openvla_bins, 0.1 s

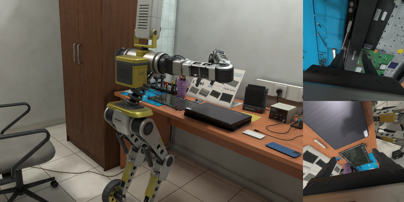R 335 -107 1614, -24 76 61, -87 11 -48, 110. L 67 -127 2265, -4 96 29, 72 -17 67, 54. Base. Camera 1320, 4 -96 -29

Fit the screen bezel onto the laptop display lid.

128 128 128 128 128 128 255 128 128 128 128 128 128 54 128 128 128
